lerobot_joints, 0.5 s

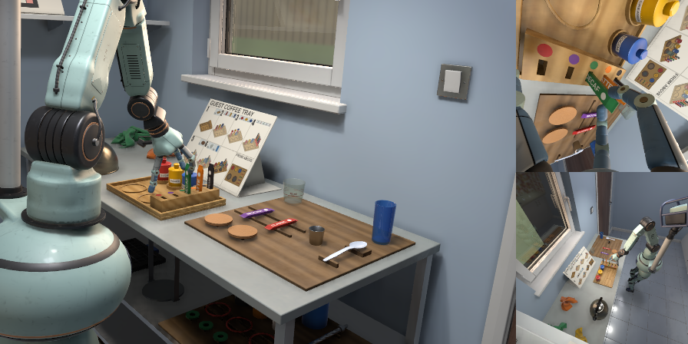R joints -37 22 131 -104 21 138, 427 226 130, 55 3 -83, 83 -6 55, 88, tips 0 -115 124, 18 9 148, -18 10 147. Torso joints 319. Base. Camera -398 -1020 560, 64 71 -28, 75 -66 5
{"j1.pos": -36.7, "j2.pos": 21.7, "j3.pos": 130.9, "j4.pos": -103.8, "j5.pos": 20.8, "j6.pos": 138.4, "grip.pos": 62, "thumb_x.pos": 0.0, "thumb_y.pos": -115.4, "thumb_z.pos": 124.1, "index_x.pos": 17.7, "index_y.pos": 8.8, "index_z.pos": 147.8, "middle_x.pos": -17.9, "middle_y.pos": 10.3, "middle_z.pos": 147.1, "t1.pos": 319.2, "forward.pos": 0.0, "left.pos": 0.0, "turn_left.pos": 0.0}

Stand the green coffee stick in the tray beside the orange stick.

{"j1.pos": -36.7, "j2.pos": 23.9, "j3.pos": 131.0, "j4.pos": -109.4, "j5.pos": 21.4, "j6.pos": 144.4, "grip.pos": 60, "thumb_x.pos": 0.0, "thumb_y.pos": -115.1, "thumb_z.pos": 124.4, "index_x.pos": 16.3, "index_y.pos": 8.6, "index_z.pos": 147.5, "middle_x.pos": -16.1, "middle_y.pos": 9.9, "middle_z.pos": 146.5, "t1.pos": 319.2, "forward.pos": 0.0, "left.pos": 0.0, "turn_left.pos": 0.0}
